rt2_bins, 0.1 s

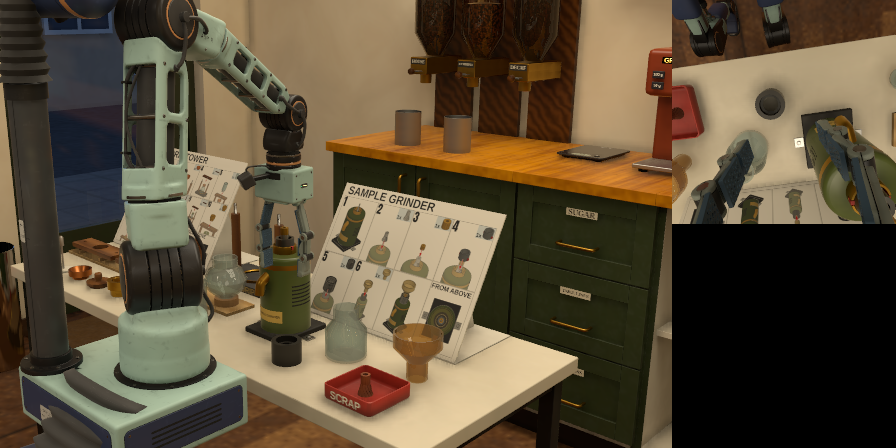R 390 129 189, 0 1 -100, -12 99 1, 78. Base. Camera -605 -959 656, 70 67 -26, 69 -72 0

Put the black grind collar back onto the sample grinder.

0 124 123 111 128 129 134 111 128 128 128
